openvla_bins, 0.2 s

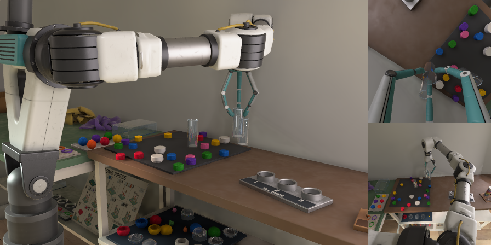R 186 -32 1304, 1 98 21, -78 -13 61, 33, tips 0 -23 199, 19 11 199, -20 11 199. Base. Camera 388, 0 -98 -21

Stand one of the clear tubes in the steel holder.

141 137 88 128 122 128 27 128 128 128 128 128 128 128 128 128 128 128 128
